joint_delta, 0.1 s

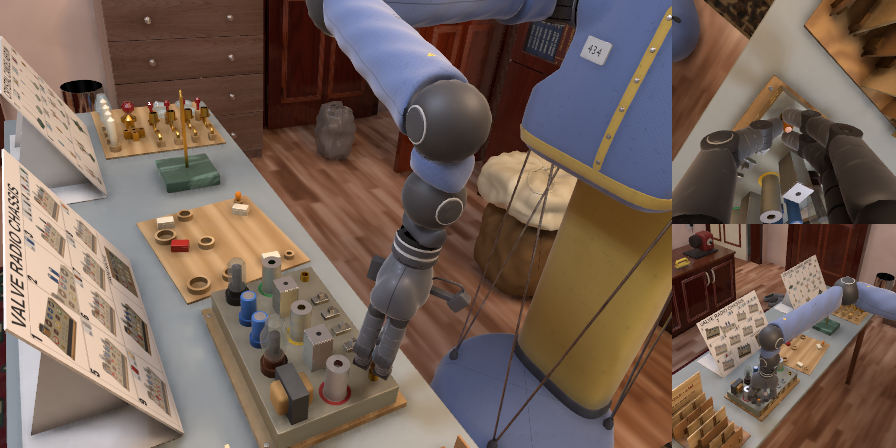R joints 89 1 -96 85 -83 -9 138, 759 208 87, 15 0 -99, 80 59 12, 0, tips 0 -12 176, 15 7 177, -15 8 178. Torso joints 692. Base. Camera 1089 617 651, -42 -72 -55, -89 46 8

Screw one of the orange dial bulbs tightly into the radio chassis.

R500499500499501500498500t500507497i500496498m500497498 B500500500
